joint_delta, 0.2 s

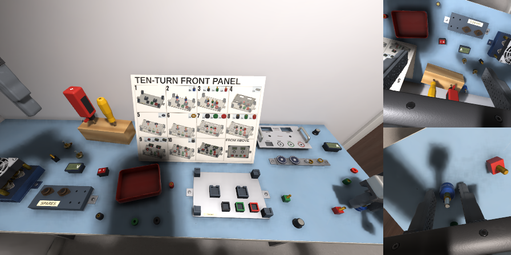R joints 98 107 -121 113 -101 70 19, 253 -491 25, 0 0 -100, 18 98 0, 35. L joints 125 74 -87 120 -61 116 -127, 300 311 338, 0 0 -100, -1 100 0, 110. Torso joints 452. Base. Head 0 46. Camera 121 0 476, 70 0 -72, 0 -100 0

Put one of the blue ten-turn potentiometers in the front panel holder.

R504499493499498498500465 L501499500499501501500500
